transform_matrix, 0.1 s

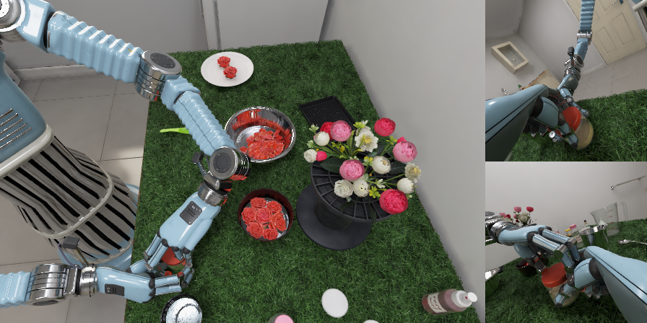R 554 85 34, -17 85 -50, 98 19 0, 59, tips 16 53 128, 26 130 127, 7 129 127, -9 62 62, -21 61 54. L 556 103 63, 0 -12 -99, 5 99 -12, 66, tips 16 -50 128, 25 -132 128, 6 -132 128, -10 -61 61, -22 -62 52. Camera 793 73 701, -35 41 -84, 77 63 -2
right matrix: -0.100 0.981 -0.166 0.554 0.489 0.194 0.850 0.085 0.866 0.004 -0.499 0.034; gripper: 0.059; thumb: 0.016 0.053 0.128; index: 0.026 0.130 0.127; middle: 0.007 0.129 0.127; ring: -0.009 0.062 0.062; little: -0.021 0.061 0.054
left matrix: -0.999 0.048 -0.003 0.556 0.048 0.992 -0.121 0.103 -0.002 -0.121 -0.993 0.063; gripper: 0.066; thumb: 0.016 -0.050 0.128; index: 0.025 -0.132 0.128; middle: 0.006 -0.132 0.128; ring: -0.010 -0.061 0.061; little: -0.022 -0.062 0.052

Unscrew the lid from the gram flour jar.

right matrix: -0.099 0.980 -0.172 0.554 0.489 0.199 0.849 0.085 0.867 0.000 -0.499 0.034; gripper: 0.045; thumb: 0.017 0.070 0.127; index: 0.025 0.114 0.127; middle: 0.007 0.113 0.125; ring: -0.010 0.062 0.059; little: -0.021 0.062 0.051
left matrix: -0.999 0.052 -0.004 0.556 0.052 0.991 -0.121 0.102 -0.002 -0.121 -0.993 0.057; gripper: 0.051; thumb: 0.017 -0.067 0.128; index: 0.024 -0.118 0.128; middle: 0.006 -0.118 0.126; ring: -0.009 -0.062 0.059; little: -0.021 -0.062 0.051
